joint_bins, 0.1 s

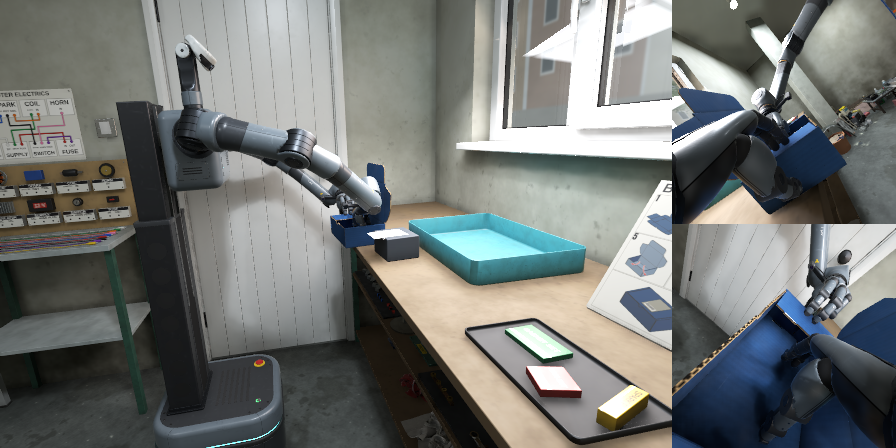R joints 73 34 -105 57 -27 38 85, 599 -5 816, 9 3 -100, -3 100 3, 93, tips 15 -9 123, 28 100 126, 6 101 124, -13 42 60. L joints 55 52 -95 59 8 67 50, 570 140 863, 1 -63 -78, -3 78 -63, 53, tips 17 -13 124, 27 -81 125, 6 -84 124, -13 -40 66. Torso joints 677. Base. Camera 275 -1329 1192, 16 96 -23, 98 -18 -6

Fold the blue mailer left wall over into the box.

128 127 128 127 128 129 128 209 128 127 128 128 128 128 128 128 128 128 128 128 134 131 124 134 120 118 135 96 128 128 128 128 128 128 128 128 128 128 128 127 128 128 128 128
